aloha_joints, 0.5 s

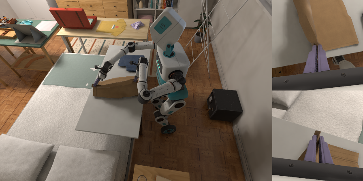R joints 87 12 -94 54 -114 48 57, 759 -55 917, 65 17 -74, 0 -97 -23, 8. L joints 100 27 -78 126 -90 92 81, 362 30 1011, 26 -15 -95, -32 -95 7, 4. Torso joints 336. Base. Camera 427 926 2039, -4 -60 -80, -99 13 -4
[1.737, 0.469, -1.368, 2.192, -1.575, 1.599, 1.422, 0.03, 1.513, 0.205, -1.648, 0.935, -1.985, 0.837, 1.000, 0.07, 0.336, 0.000, 0.000, 0.000]

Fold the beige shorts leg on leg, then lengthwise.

[1.712, 0.249, -1.435, 2.073, -1.612, 1.592, 1.527, 0.04, 1.474, 0.319, -1.610, 1.004, -1.922, 0.786, 0.940, 0.06, 0.336, 0.000, 0.000, 0.000]
